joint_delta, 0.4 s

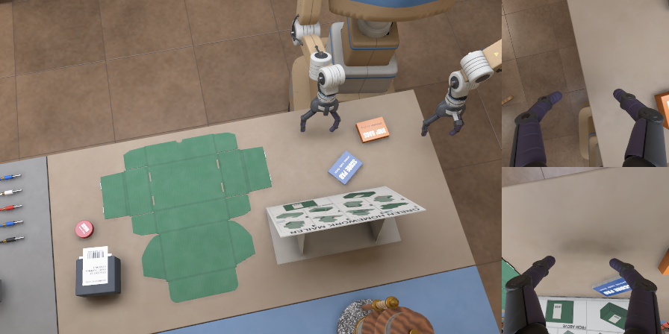R joints 13 1 -7 109 -13 -101 -71, 435 -245 43, 34 -5 -94, -1 100 -5, 86, tips 0 -56 146, 0 46 147. L joints 93 18 -112 93 -63 -18 -106, 470 166 67, 33 0 -95, 0 -100 0, 81, tips 0 53 146, 0 -45 147. Torso joints 482. Base. Camera 1093 -517 1545, -33 2 -94, 3 100 1

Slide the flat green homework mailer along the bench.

R618553422327509675566469t500514500i500481500 L482582465441647425338472t500487500i500518500
